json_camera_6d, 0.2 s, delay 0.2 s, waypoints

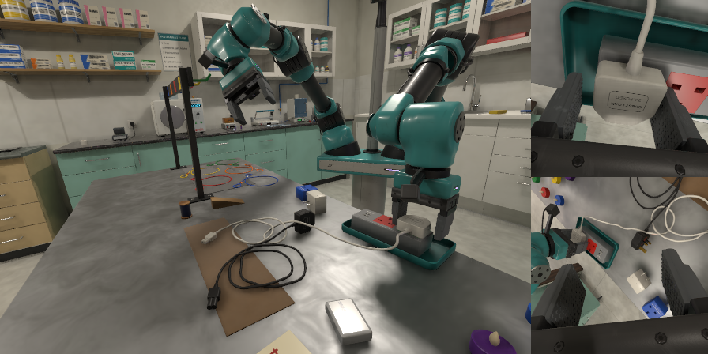R -27 -156 538, 36 88 -32, -80 46 37, 75. L 304 92 471, 6 96 28, -57 -20 80, 66. Camera 292, -6 -96 -29
{"right": {"position": [-0.027, -0.156, 0.538], "rotation": [-0.475, -0.125, -0.871, -0.805, 0.463, 0.372], "gripper": 0.075}, "left": {"position": [0.304, 0.092, 0.471], "rotation": [-0.820, 0.205, -0.535, -0.570, -0.200, 0.797], "gripper": 0.066}}

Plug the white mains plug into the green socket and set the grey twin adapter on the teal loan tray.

{"right": {"position": [-0.027, -0.156, 0.538], "rotation": [-0.474, -0.124, -0.871, -0.804, 0.463, 0.372], "gripper": 0.075}, "left": {"position": [0.303, 0.080, 0.467], "rotation": [-0.820, 0.204, -0.535, -0.570, -0.205, 0.796], "gripper": 0.074}}
